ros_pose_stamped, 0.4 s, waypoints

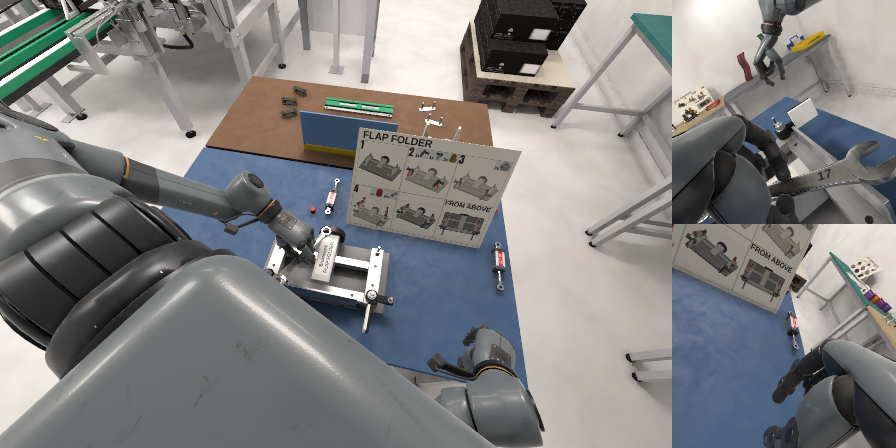R 322 -143 128, 0 -1 -100, 100 -8 0, 12, tips 17 27 124, 25 66 125, 6 44 74, -13 40 67. L 292 283 105, -9 -29 -95, -22 94 -26, 5, tips 17 -29 108, 25 -58 109, 6 -44 67, -13 -42 60. Base. Head 36 58. Camera 107 40 743, 43 31 -85, 59 -81 0
right_pose: {position: {x: 0.3220, y: -0.1432, z: 0.1280}, orientation: {x: 0.734, y: 0.679, z: -0.002, w: 0.003}}
right_gripper: {position: 0.0118}
right_thumb: {thumb_x: 0.0168, thumb_y: 0.0267, thumb_z: 0.1235}
right_index: {index_x: 0.0252, index_y: 0.0662, index_z: 0.1251}
right_middle: {middle_x: 0.0056, middle_y: 0.0439, middle_z: 0.0745}
right_ring: {ring_x: -0.0131, ring_y: 0.0403, ring_z: 0.0666}
left_pose: {position: {x: 0.2921, y: 0.2827, z: 0.1049}, orientation: {x: 0.104, y: -0.983, z: 0.140, w: 0.063}}
left_gripper: {position: 0.0049}
left_thumb: {thumb_x: 0.0174, thumb_y: -0.0293, thumb_z: 0.1082}
left_index: {index_x: 0.0249, index_y: -0.0576, index_z: 0.1088}
left_middle: {middle_x: 0.0056, middle_y: -0.0437, middle_z: 0.0675}
left_ring: {ring_x: -0.0134, ring_y: -0.0416, ring_z: 0.0600}
base: {forward: 0.0000, left: 0.0000, turn_left: 0.000}
head: {pan: 0.626, tilt: 1.012}

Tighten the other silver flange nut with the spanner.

right_pose: {position: {x: 0.3217, y: -0.1430, z: 0.1281}, orientation: {x: 0.734, y: 0.679, z: -0.002, w: 0.004}}
right_thumb: {thumb_x: 0.0169, thumb_y: 0.0268, thumb_z: 0.1235}
right_index: {index_x: 0.0253, index_y: 0.0663, index_z: 0.1245}
right_middle: {middle_x: 0.0056, middle_y: 0.0438, middle_z: 0.0739}
right_ring: {ring_x: -0.0133, ring_y: 0.0399, ring_z: 0.0660}
left_pose: {position: {x: 0.2911, y: 0.2783, z: 0.0848}, orientation: {x: 0.095, y: -0.983, z: 0.144, w: 0.069}}
left_gripper: {position: 0.0000}
left_thumb: {thumb_x: 0.0180, thumb_y: -0.0322, thumb_z: 0.1073}
left_index: {index_x: 0.0244, index_y: -0.0534, index_z: 0.1062}
left_middle: {middle_x: 0.0056, middle_y: -0.0437, middle_z: 0.0676}
left_ring: {ring_x: -0.0134, ring_y: -0.0416, ring_z: 0.0601}
